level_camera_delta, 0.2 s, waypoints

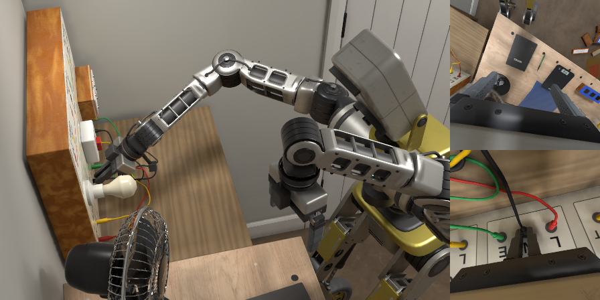R -385 1283 1150, -73 66 -17, 22 0 -97, 10. L 106 895 686, 0 100 0, 50 0 -87, 110. Base. Camera 1367, -2 72 70, 100 2 0

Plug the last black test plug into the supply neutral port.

R500499500500500500518 L500500500 B500500500
